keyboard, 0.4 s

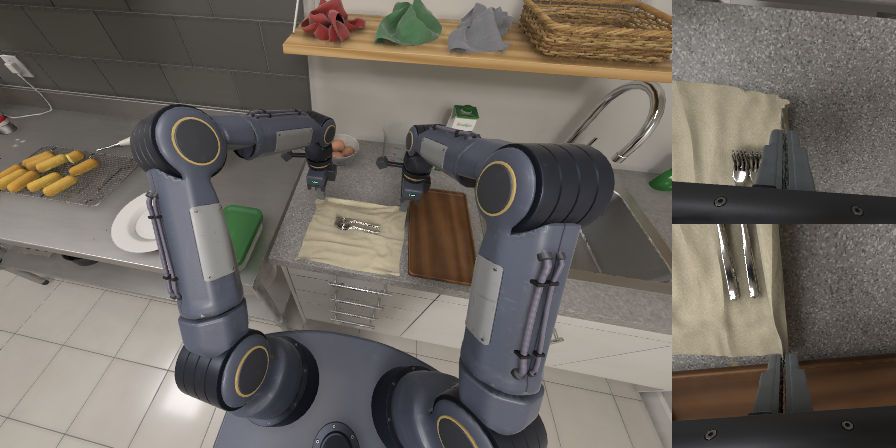R 200 551 468, 0 100 0, 19 0 98, 2. L -44 553 517, 0 100 0, 19 0 98, 2. Base. Head 11 54. Camera 634, 0 81 59, 100 0 0

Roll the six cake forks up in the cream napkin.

R> a8 f7 s41 z2 L> a8 f8 s41 z2
